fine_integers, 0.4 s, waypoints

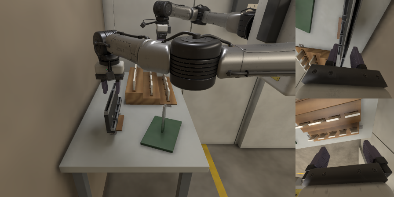R 428 -384 239, 0 0 -100, 0 -100 0, 94. L 641 17 162, 0 0 -100, 100 0 0, 36. Base. Camera 523 624 474, -3 -87 -50, -100 2 2
42815,-38384,23892,31405,9,9,9400,64072,1742,16203,-22239,-22174,-17,3555,0,0,0

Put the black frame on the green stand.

42819,-38392,23902,31406,7,11,9400,64046,1931,10682,-22210,-22218,-35,3555,-2,0,0
